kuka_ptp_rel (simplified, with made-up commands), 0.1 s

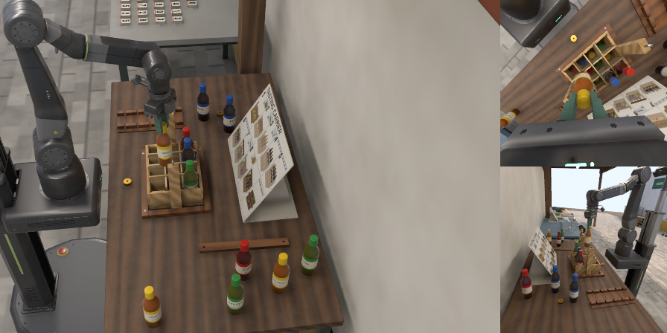R joints -11 8 100 0 72 45, 403 1 311, 0 0 -100, 56 83 0, 25. Torso joints 484. Base. Camera 438 -1366 1500, 13 69 -71, 99 -14 4

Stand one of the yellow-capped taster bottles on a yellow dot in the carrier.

PTP_REL {A1 -0.21, A2 2.46, A3 -2.80, A4 0.00, A5 0.34, A6 0.21}
GRIP(0.0)
